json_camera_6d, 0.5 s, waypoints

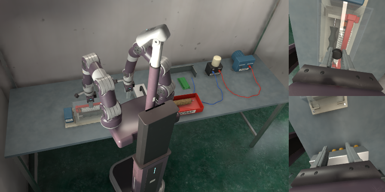R -124 -16 1888, -8 67 74, -27 -73 63, 55. L -388 60 1845, -7 66 75, -27 -73 62, 29. Base. Camera 2411, 7 -66 -75
{"right": {"position": [-0.124, -0.016, 1.888], "rotation": [-0.960, 0.151, -0.236, -0.269, -0.731, 0.627], "gripper": 0.055}, "left": {"position": [-0.388, 0.060, 1.845], "rotation": [-0.961, 0.155, -0.229, -0.267, -0.734, 0.624], "gripper": 0.029}, "base": [0.000, 0.000, 0.000]}

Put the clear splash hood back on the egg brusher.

{"right": {"position": [-0.125, -0.016, 1.888], "rotation": [-0.960, 0.151, -0.236, -0.269, -0.731, 0.627], "gripper": 0.055}, "left": {"position": [-0.388, 0.059, 1.844], "rotation": [-0.960, 0.161, -0.228, -0.271, -0.736, 0.621], "gripper": 0.060}, "base": [0.000, 0.000, 0.001]}
